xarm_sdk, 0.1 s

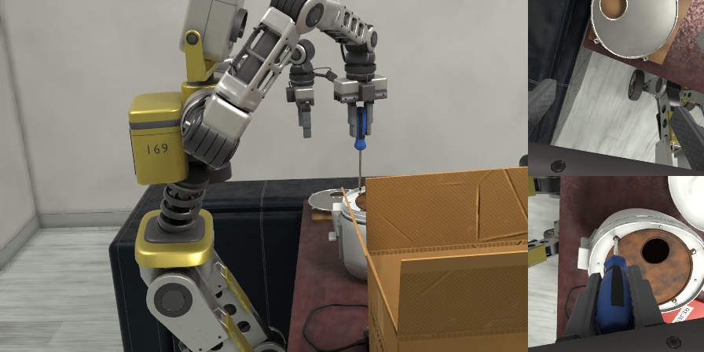R 380 37 324, -3 -1 -100, 97 25 -3, 24. L 287 391 241, 0 0 -100, 0 -100 0, 110. Base. Camera 97 -1621 817, 3 94 -33, 100 -6 -7
right.set_servo_cartesian([380.0, 37.4, 324.4, -178.2, 0.2, 104.4])
right.set_gripper_position(185)
left.set_servo_cartesian([287.1, 390.5, 241.0, -180.0, -0.1, 0.1])
left.set_gripper_position(850)
base.move(0.0, 0.0, 0.0)

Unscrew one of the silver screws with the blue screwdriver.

right.set_servo_cartesian([378.9, 37.2, 320.4, -178.7, 0.3, 117.4])
right.set_gripper_position(0)
left.set_servo_cartesian([287.4, 390.6, 240.9, -180.0, 0.0, 0.1])
base.move(0.1, 0.0, 0.0)
